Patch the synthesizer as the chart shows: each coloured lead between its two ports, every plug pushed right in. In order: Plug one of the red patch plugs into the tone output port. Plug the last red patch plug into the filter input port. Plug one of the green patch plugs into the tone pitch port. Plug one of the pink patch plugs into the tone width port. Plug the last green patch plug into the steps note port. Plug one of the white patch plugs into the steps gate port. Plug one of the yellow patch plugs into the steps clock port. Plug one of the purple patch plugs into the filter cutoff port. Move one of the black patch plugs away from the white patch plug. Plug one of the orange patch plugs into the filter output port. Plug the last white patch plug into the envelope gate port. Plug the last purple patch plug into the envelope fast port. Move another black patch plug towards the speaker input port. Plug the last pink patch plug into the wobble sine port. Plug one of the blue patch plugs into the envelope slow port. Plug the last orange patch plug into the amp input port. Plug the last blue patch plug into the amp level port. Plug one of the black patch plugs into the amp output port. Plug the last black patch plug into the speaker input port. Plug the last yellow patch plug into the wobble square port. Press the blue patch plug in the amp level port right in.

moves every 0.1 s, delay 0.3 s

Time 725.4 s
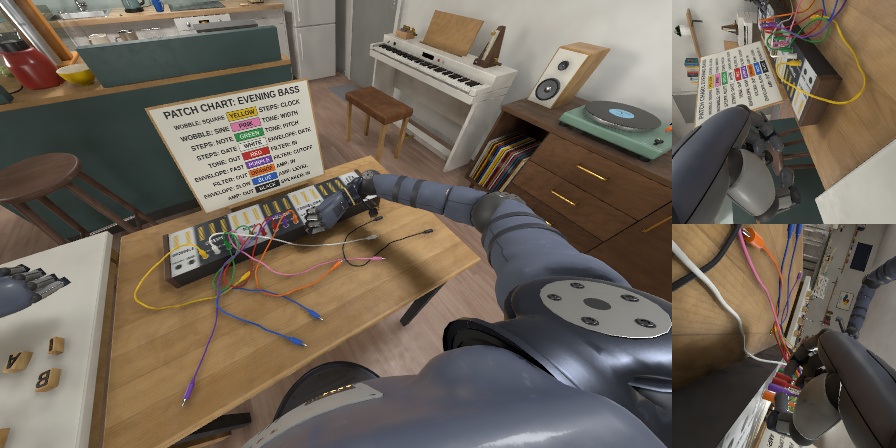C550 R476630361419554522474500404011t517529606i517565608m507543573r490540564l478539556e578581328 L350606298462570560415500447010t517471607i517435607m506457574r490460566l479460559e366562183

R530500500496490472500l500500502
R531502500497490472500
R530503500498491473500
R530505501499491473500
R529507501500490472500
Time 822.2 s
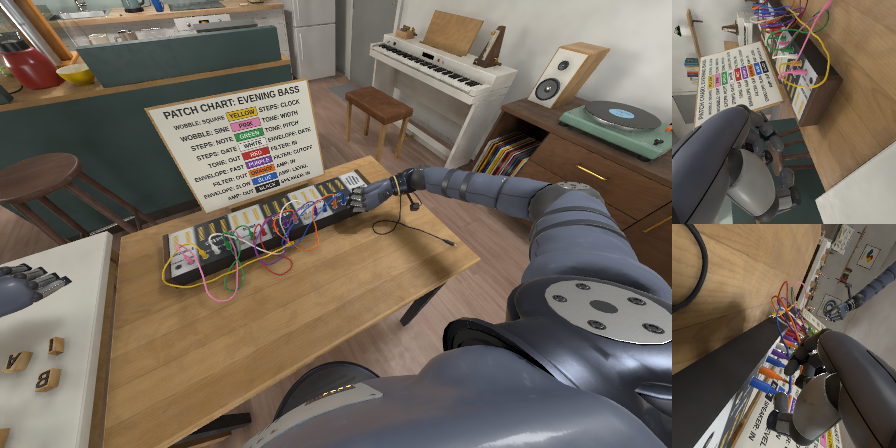C550 R509626381423539551449512415011t517528606i518565608m506544574r490541565l478539559e598570319 L351606298463571560415501447011t517472606i517435608m506456574r490460566l478460560e364535190

R523501512516487480500e498483506
R525502515516488479500e496486507
R525503516515488479500
R525504517513487478500
R524506518512487476500
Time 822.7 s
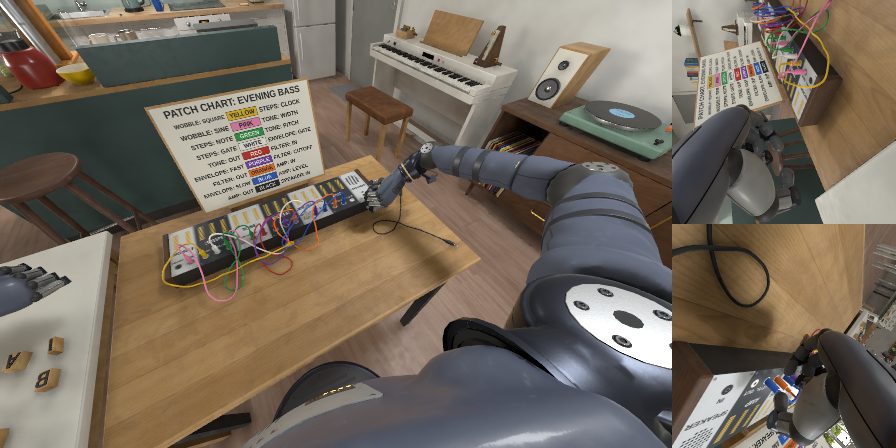C550 R522626386427550546483552416011t517529606i518565608m506544574r490540566l479539559e599561321 L351606298463571560415501447011t517472606i517435608m506456574r490460566l478460560e364535190

R523507519510488475500
R521507518509488475500
R520507516508487475500
R518507515507487475500
R516508514506487475500
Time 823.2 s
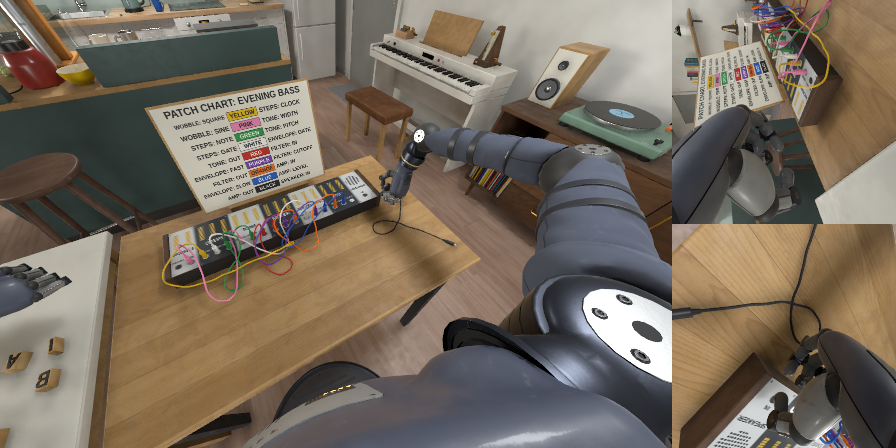C550 R536630395443570543530566431011t517529606i518565608m506544574r490540566l479539559e593557326 L351606298463571560415501447011t517472606i517435608m506456574r490460566l478460560e364535190

R514508513505487475500
R512509512504486474500e475496513
R511509511504486474500e474498513
R510509510503485475500e475500511
R509510509502485476500
